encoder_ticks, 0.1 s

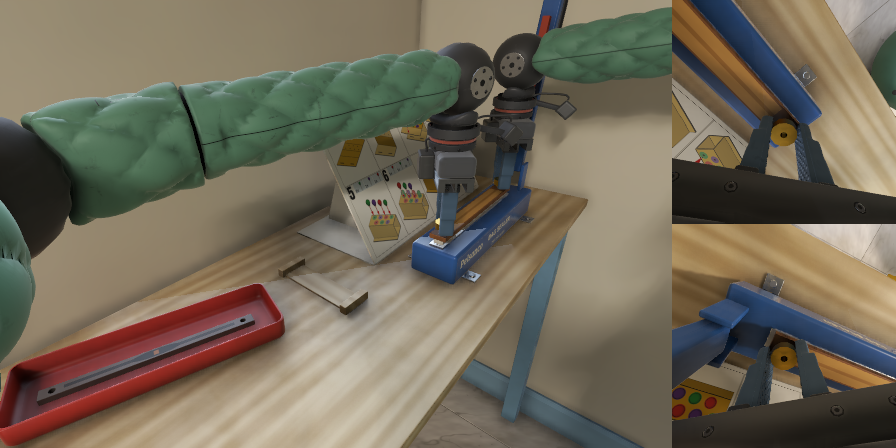R joints 104 31 -110 76 104 -81 144, 946 -198 88, 0 0 -100, -97 23 0, 25. L joints 91 24 -87 93 91 -93 -34, 801 -26 88, 0 0 -100, -97 23 0, 25. Torso joints 455. Camera 304 197 369, 88 -10 -47, -13 -99 -5
3237,2406,799,2912,3235,1124,3692,25,3089,2322,1052,3110,3085,996,1660,25,455

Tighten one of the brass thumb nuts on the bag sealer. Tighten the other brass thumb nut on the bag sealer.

3229,2408,813,2913,3226,1117,3537,40,3088,2323,1055,3109,3084,993,1823,40,454
